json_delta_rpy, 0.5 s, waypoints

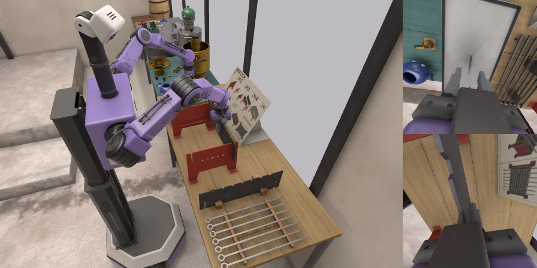R 525 22 128, 0 0 -100, 100 0 0, 7. L 505 551 102, 0 0 -100, -2 -100 0, 40. Base. Camera 163 -889 991, 20 71 -67, 95 -30 -3

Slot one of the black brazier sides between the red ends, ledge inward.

{"right": {"position": {"x": -0.4, "y": -1.3, "z": 11.2}, "rotation": {"roll": 0.1, "pitch": -0.1, "yaw": -0.1}, "grip": 0.00}, "left": {"position": {"x": -1.0, "y": -0.6, "z": 0.7}, "rotation": {"roll": 0.0, "pitch": -0.1, "yaw": 0.0}}}
